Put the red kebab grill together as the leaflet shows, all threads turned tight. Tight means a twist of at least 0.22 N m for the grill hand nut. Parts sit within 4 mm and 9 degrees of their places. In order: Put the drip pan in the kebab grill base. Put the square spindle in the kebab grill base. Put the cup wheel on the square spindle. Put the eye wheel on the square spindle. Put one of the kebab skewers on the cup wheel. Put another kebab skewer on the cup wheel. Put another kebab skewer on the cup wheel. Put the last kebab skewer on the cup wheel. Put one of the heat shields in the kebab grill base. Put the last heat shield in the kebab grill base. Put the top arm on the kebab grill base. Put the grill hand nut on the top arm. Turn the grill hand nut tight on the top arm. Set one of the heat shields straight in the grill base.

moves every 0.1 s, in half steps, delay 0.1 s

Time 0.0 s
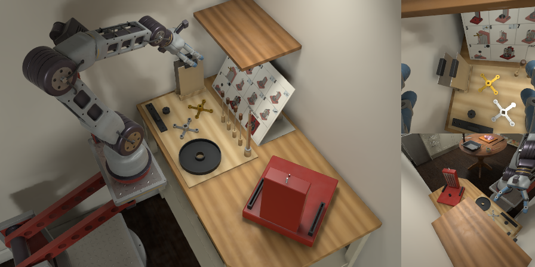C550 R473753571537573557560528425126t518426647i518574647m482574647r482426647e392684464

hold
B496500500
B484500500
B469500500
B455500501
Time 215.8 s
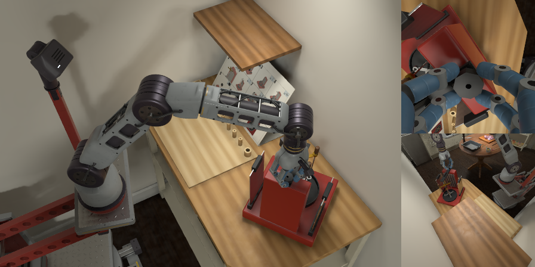C550 R554773435500600500424500435022t519481645i518519646m482518646r482481646e461701450

R500500500502384499500m500504501r500496501
R500500500502384499500t500498501m500501500r500499500
R500500500500384500500m500499500r500501500
R500500500500384500500
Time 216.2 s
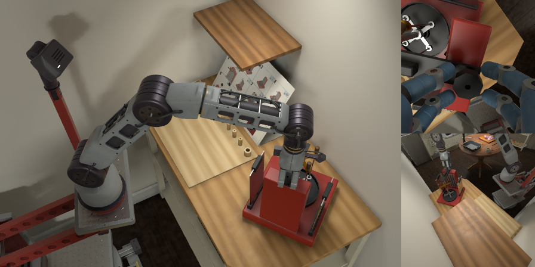C550 R554773435500600500486500401028t519478646i518523646m482524646r482476647e461701450

R500500500500384500500
R500500500500384500500
R500500500500384500500
R500500500502384499500
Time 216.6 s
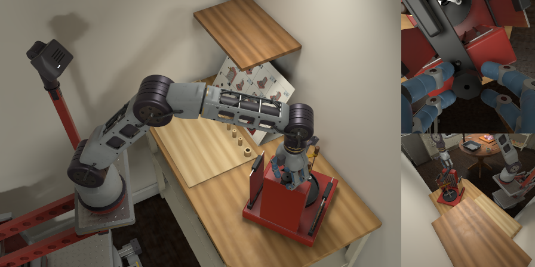C550 R554773435500600500572500431029t519477647i518523646m482523646r482477646e461701450

R500500500502384499500
R500500500500386500500
R500500500500386500500
R500500500500384500500
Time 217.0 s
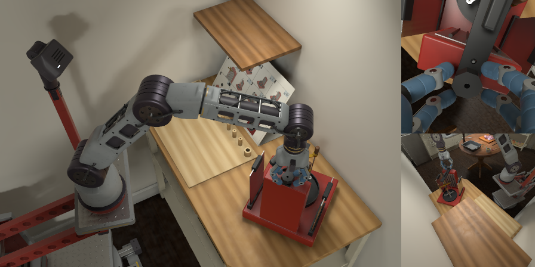C550 R555773435500600500600500506029t519477647i518523646m482523646r482477646e461701450

R500500500500384500500
R500500500500384500500
R500500500500384500500
R500500500500384500500
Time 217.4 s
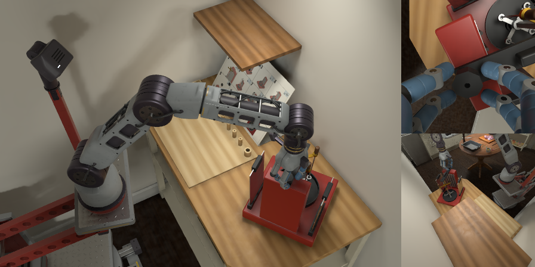C550 R555773435500600500562500578029t519477647i518523646m482523646r482477646e461701450

R500500500500384500500
R500500500502384499500
R500500500502386499500
R500500500500388500500
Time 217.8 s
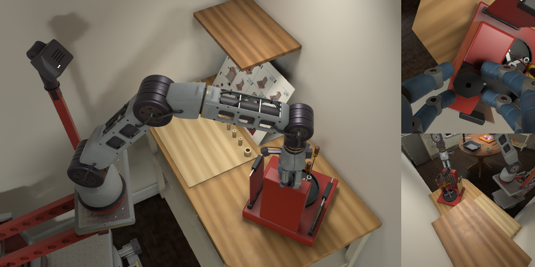C550 R555773435500600500494500600029t519477647i518523646m482523646r482477646e461701450

R500500500500402500500
R500500500500424500500
R500500500500458500500
R500500500500484500500
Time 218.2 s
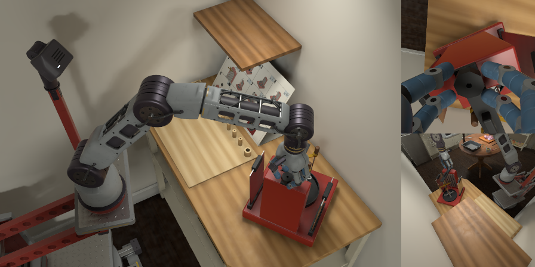C550 R555773435500600500429500570029t519477647i518523646m482523646r482477646e461701450

hold
hold
Rt500502500i500499500m500499500r500501500
Rt500505500i500495500m500495500r500505500
Rt499508500i500492500m500492500r500508500
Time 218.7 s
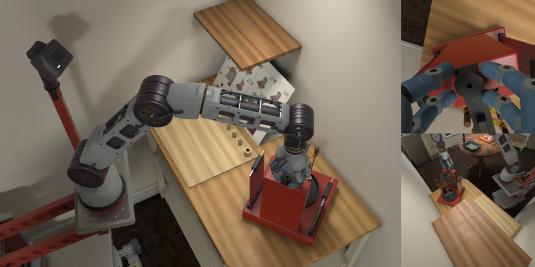C550 R555773435500600500427500568026t519479647i518522646m482522646r482478647e461701450

R500500500500506500500t499505500i500495500m500491500r500505500
R500500500500530500500t500505500i500495500m500496500r500505500
R500500500500558500500t500501500i500499500m500499500r500501500
R500500500500588500500t500511495i500485494m500484493r500515494
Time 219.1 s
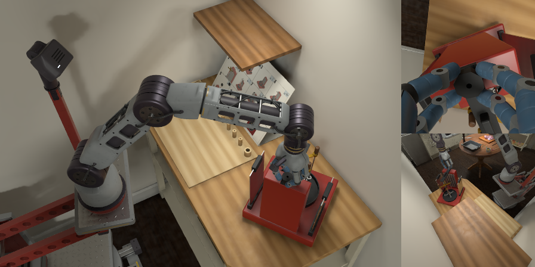C550 R554773435500600500437500578016t518484647i518516647m482517647r482484647e461701450

R500500500498608501500t500518491i500474487m500473486r500525487
R500500500498616501500t500518491m500474487
R500498500500618500500t500519491i500475487m500474487r500521489
R500498500500620500500t499521489i500473485m500472485r500524487
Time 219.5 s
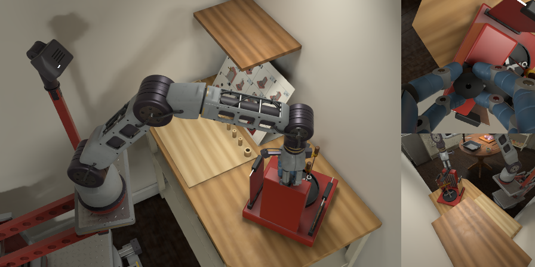C550 R554773435500600500519500598010t519487645i518513645m482513645r482490644e461701450

R500498500500620500500t499522489i500471484m500471484r500525486
R500498500500618500500t499521489
R500498500500618500500i500472485m500473485
R500498500500620500500
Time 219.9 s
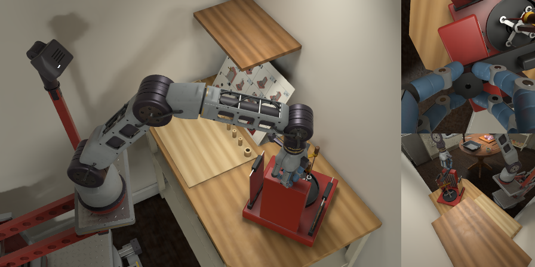C550 R554773435500600500586500551005t521490644i518512645m482511645r482490644e461701450

R500498500500620500500t498515492i500474486m500476486r500524487
R500498500500618500500t498514493i500476487m500477488r500522488
R502498499500616500500t498515493i500475487r500523488
R503498501500600500500t498514493i500476488r500522489
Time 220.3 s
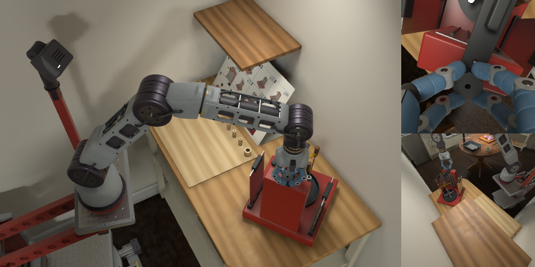C550 R554773435500600499595500469005t521490644i518512645m482511645r482489644e461701450

R503498501502580499500m500478489
R501498502502560499500t498514494i500478489m500479490r500521490
R503498501500546500500t498513494i500479490m500480490r500520491
R503498501500538500500i500480490m500481490
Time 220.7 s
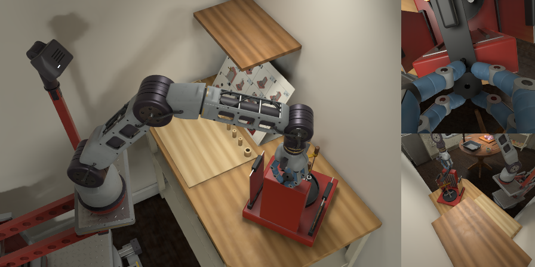C550 R554773435500600500572500431005t521490645i518511645m482510645r482489644e461701450

R503498501499536498500t498511495i500481492m500483492r500518492
R503498501499536498500i500482492r500517492
R503498501499536498500t498510496i500483493m500484493r500516493
R503498501502538499500i500484493m500485493r500516494
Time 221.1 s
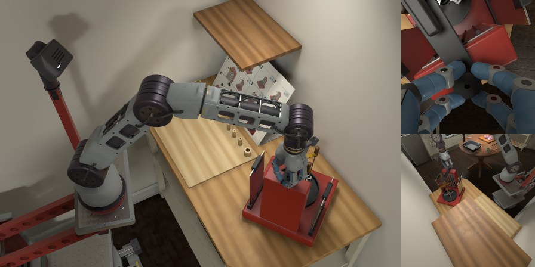C550 R554773435500600499552500414005t521490645i518511645m482511645r482489645e461701450

R503498501502538499500t498509496i500485494m500486494r500515494
R503498501500536500500t498509496i500486494m500487494r500514494
R503498501499536498500t498508497i500488495m500488495r500512495
R503498501499536498500t498507498i500489496m500489496r500511496
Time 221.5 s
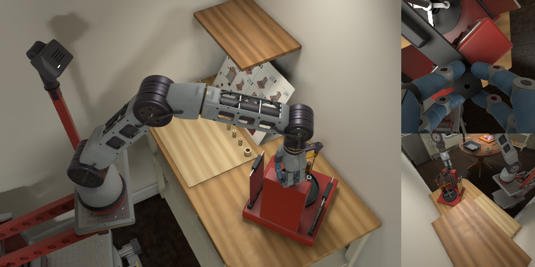C550 R554773435499600500527500404006t520490645i518511646m482511645r482489645e461701450

R503500501500538500500i500490496m500490496r500510496
R503500501500538500500t498506498m500491497r500509497
R503500501500536500500t498505498i500492497m500492497r500508498
R503500501500536500500t498503499i500494498m500494498r500505499
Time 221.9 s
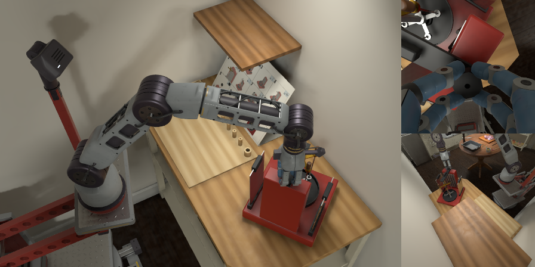C550 R554773435500600500500500400006t520489646i518512646m482512646r482489646e461701450

R503500501500536500500t498502499i500496499m500496499r500504499
R503500501500536500500t498501499i500497499m500496499r500503499
R502500499500536500500m500497499r500502499
R502500499500538500500i500498500m500497499r500501500
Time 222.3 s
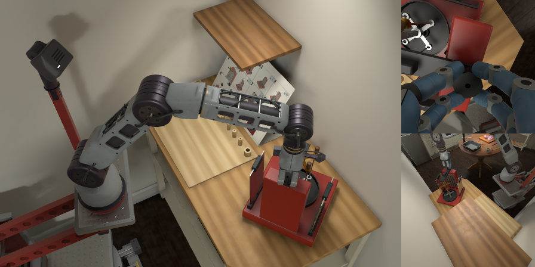C550 R554773435500600500474500403008t520488646i518512646m482513647r482489646e461701450

R502500499500538500500t499501500m500498499
R503500501498536501500i500498499m500497499
R503502501498536501500
R502502499500538500500i500498499m500498499
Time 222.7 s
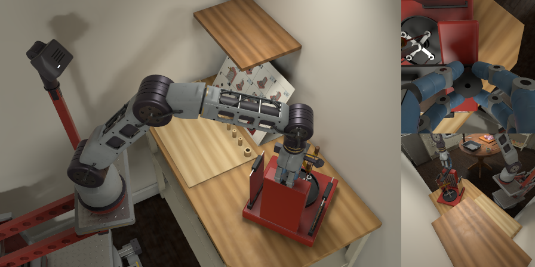C550 R554773435499600500447499415008t520488646i518513647m482513647r482489646e461701450

R502500499500538500500
R502500499500536500500i500498500
R502500499499536498500t498500500
R502500499499538498500r500499500
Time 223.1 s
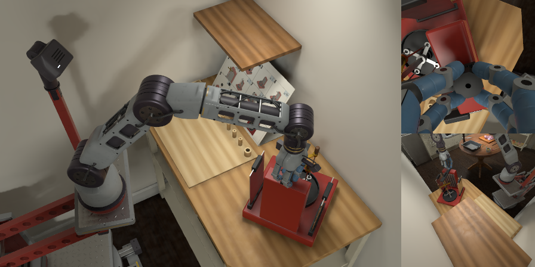C550 R554773435500600500426500433008t520488647i518513647m482514647r482489646e461701450

R502502499500538500500i500499499
R502502499500538500500
R502500499500536500500
R502500499500536500500
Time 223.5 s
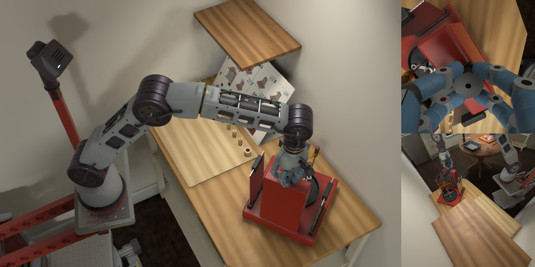C550 R554773435500600500411500455009t519488647i518513646m482514647r482489646e461701450

R502500499500538500500
R501500497500538500500
R501500497500536500500
R502500499500528500500
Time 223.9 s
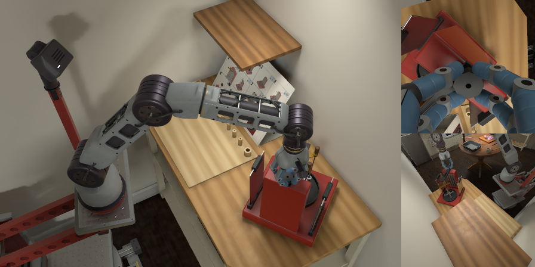C550 R554773435500600500402500479009t519488647i518513646m482515647r482489646e461701450

R502500499498520501500r500500501
R502500499498516501500i500498499
R501500497500514500500i500498500r500501500
R501502497500512500500r500499500
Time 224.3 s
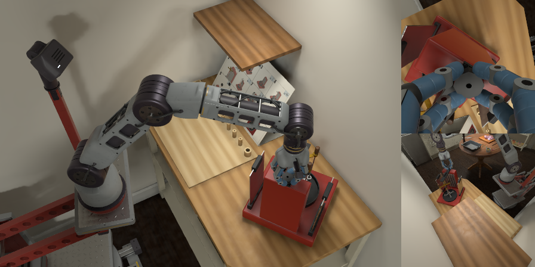C550 R554773435500600500400500491009t519488647i518513647m482515647r482490646e461701450

R501502497500512500500
hold
hold
R500500500500500500500
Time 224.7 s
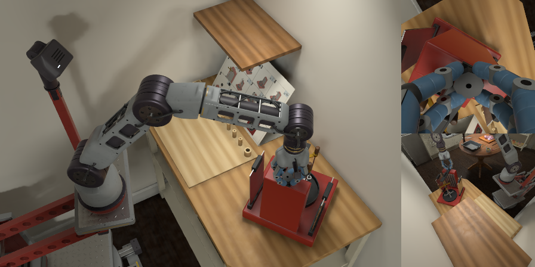C550 R554773435500600500400500495009t519488647i518513647m482515647r482489646e461701450

hold
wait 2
R500500500500500500500
hold
hold
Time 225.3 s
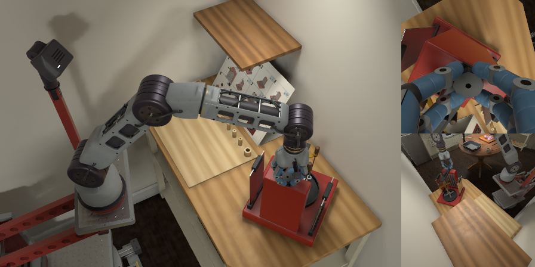C550 R554773435500600500400500494009t519488647i518512647m482515647r482489646e461701450

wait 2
R502500499500504500500t499499499i500500499m500498499r500499500
Rt499495500i500505500m500503500r500494501
Rt499491500i500509500m500507500r500489501
R502500499500498500500t499491501i500510501m500508500r500488501
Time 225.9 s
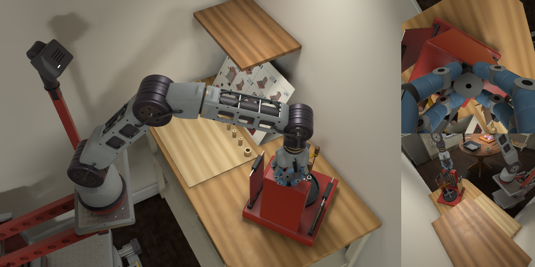C550 R554773435500600500400500495017t518483647i518516646m482517647r482485647e461701450

R500500500500476500500t500493500i500509500m500507500r500490500
R500502500500450500500t500497500r500496500
R500500500500424500500i500501500m500501500
R500500500500404500500
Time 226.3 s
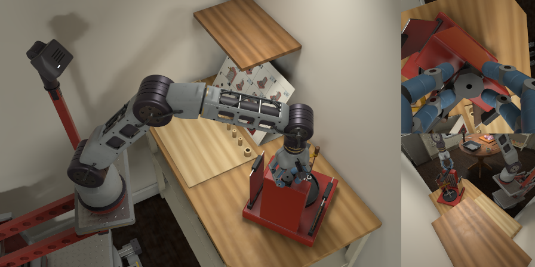C550 R555773435500600500407500464031t518476647i518524647m482524647r482476647e461701450

R500500500500396500500i500499500r500501500
R500500500500396500500
R500500500500396500500
R498500501502394499500
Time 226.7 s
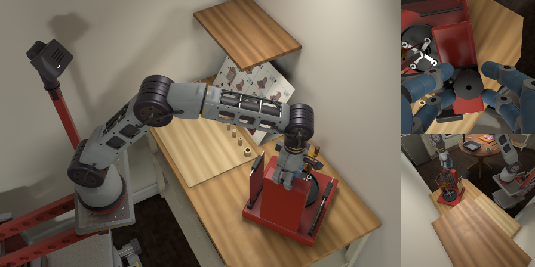C550 R555773435500600500457500410030t518476647i518523647m482524647r482477647e461701450

R500500500502394499500
R500500500500394500500
R500500500500394500500
R500500500502398499500
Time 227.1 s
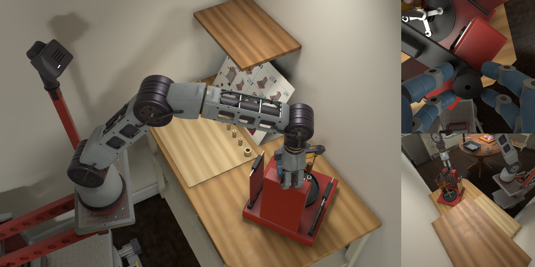C550 R554773435500600500531500405030t518476647i518523647m482524647r482477647e461701450

R499500498502412499500
R500500500500432500500
R500500500500460500500
hold
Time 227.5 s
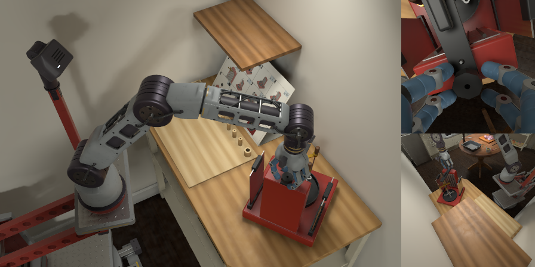C550 R554773435500600500573500431030t518476647i518523647m482524647r482477647e461701450

hold
hold
Rt500504500i500496500m500496500r500504500
Rt500507500i500493500m500492500r500506500
Rt500505500i500495500m500494500
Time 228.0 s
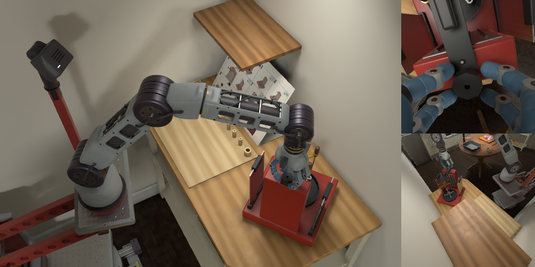C550 R554773435500600500573500432024t518480647i518520647m482520647r482480647e461701450

R500500500500504500500t500505500i500495500m500494500r500506500
R500500500500516500500t500506500i500495500m500495500r500501500
R500500500500530500500t500506498i500492497m500491497r500509497
R500500500500536500500t500514493i500480490m500478489r500522489
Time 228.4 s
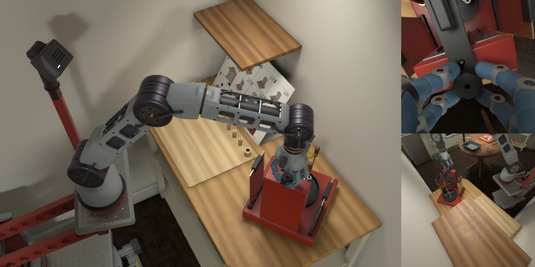C550 R554773435500600500565500424013t518485647i518515647m482515647r482483647e461701450

R500500500500538500500t500516491i500476487m500475486r500527486
R500498500500538500500t500512494i500480491m500481491r500522490
R500496500500540500500t500511495i500481491m500480491r500522490
R500496500498540501500t499515493i500478489m500477488r500524488
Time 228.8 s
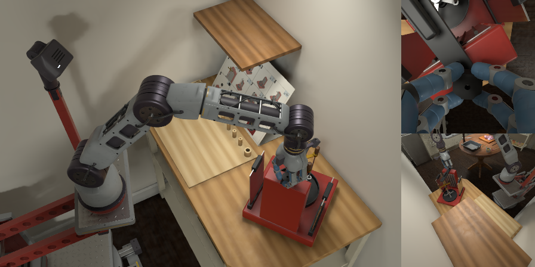C550 R554774435500600500546500411007t519488645i518511645m482512645r482487645e461701450

R500496500498538501500t499517491i500476487m500473485r500526486
R500496500500528500500t499518491i500475486r500527485
R500500500500500500500i500476487r500526486
Rt499517491
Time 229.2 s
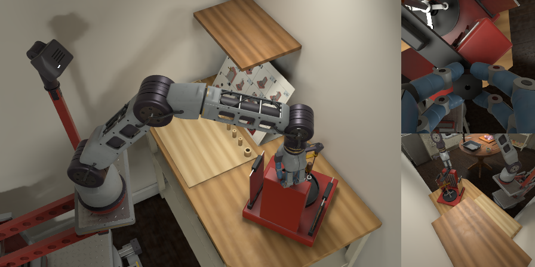C550 R554774435500600500529500404006t519488645i518511644m482512645r482488645e461701450

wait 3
Rt499516492i500476487m500474486r500525486
Rt500508497i500488495m500487495r500513495
R500498500t500499500i500499500m500499500r500501500
Ri500501500m500501500r500499500
hold
